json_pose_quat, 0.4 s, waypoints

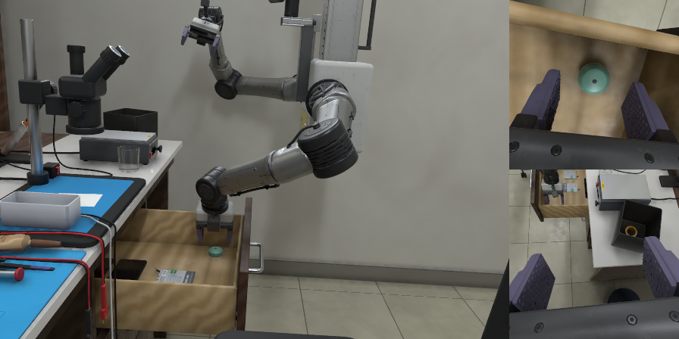R 462 -81 556, 13 82 -56, 97 2 25, 94. L 344 380 59, -1 -34 -94, -100 0 1, 66. Base. Camera 259 1511 565, -1 -96 -27, -100 -1 6
{"right": {"position": [0.462, -0.081, 0.556], "rotation": [0.244, -0.576, -0.671, -0.398], "gripper": 0.094}, "left": {"position": [0.344, 0.380, 0.059], "rotation": [0.125, 0.697, -0.696, 0.119], "gripper": 0.066}, "base": [0.000, 0.000, 0.000]}

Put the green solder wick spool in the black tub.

{"left": {"position": [0.342, 0.372, 0.021], "rotation": [0.124, 0.697, -0.696, 0.122]}}
